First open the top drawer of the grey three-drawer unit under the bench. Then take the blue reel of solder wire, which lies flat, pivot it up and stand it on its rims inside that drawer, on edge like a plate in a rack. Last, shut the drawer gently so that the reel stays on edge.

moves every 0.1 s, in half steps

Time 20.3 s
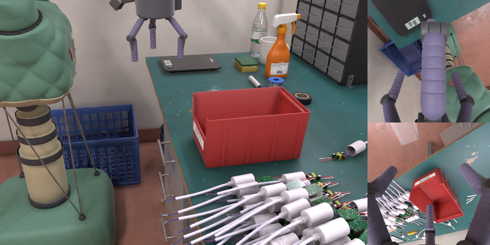C528 R484562445500600500480500598102e414451466 L479553566500600500519500402102e413448604

R498496502 L498496502
R494502504500498498500
R491508510500494496493
R483524519500486492500
R473540529497478488495
R464560542497470482500
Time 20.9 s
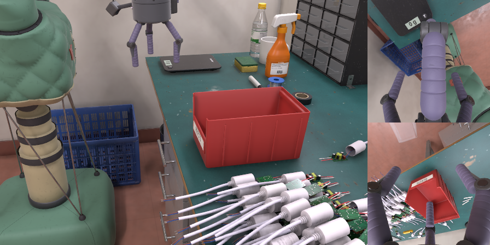C528 R482566447504600500474501597092e413450466 L479553566500600500519500402102e413448604

R457574552497466478495
R453582558499460474500
R451586561499458474495
R451586559499458474500
R451586561497458474495
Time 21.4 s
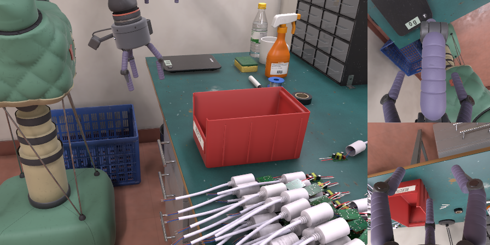C528 R473583459520598502449509586082e410452466 L479553566500600500519500402102e413448604

R451584559497458474500
R451584563499458472496
R449586563499458474500 L496498502
R451586563499458474495
R455588560497458474500
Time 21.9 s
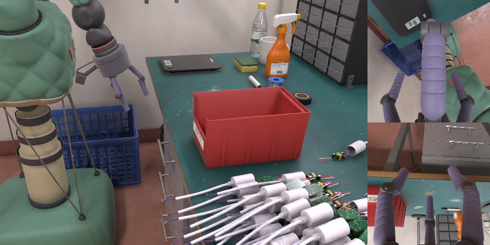C528 R463602471537593509429522567069e410463465 L479553566500600500519500402102e413448604

R461590560497458474495
R471594556497458474500
R481598553499458474496
R491602551499458474500
R496604548499458474495
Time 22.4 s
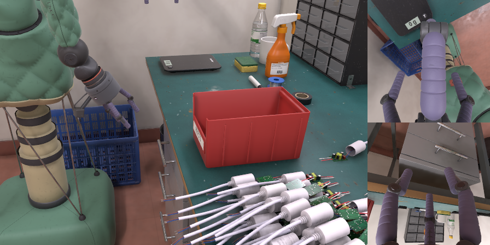C528 R458622482549585521417537542060e413485460 L479553567500600500519500402102e413448604

R498604548497458474500
R500604546497458474496
R502604548497458474500
R506602548497460474500
R517594551497460474500
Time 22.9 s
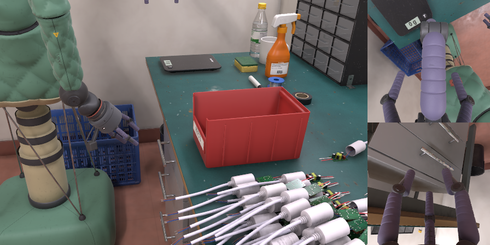C528 R459645492555575536417554515052e418513455 L479553566500600500519500402102e413448604

R533584552497460474500
R549570552497460474500
R559558551497462476500
R556546545497468480500
R548532536499474484500
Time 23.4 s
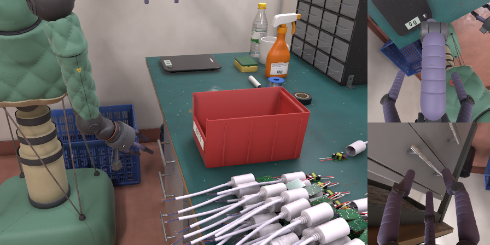C528 R468660503556566550427568492052e424534458 L479553567500600500519500402102e413448604

R531518524499484490500
R517506513
hold
hold
hold
hold
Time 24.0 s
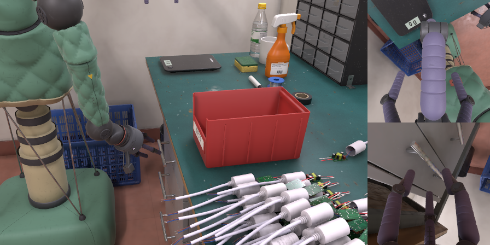C528 R473663506555564554430571487052e427538460 L479553567500600500519500402102e413448604

hold
R498496500
R498494500
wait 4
R502502506500498500500
R506508510
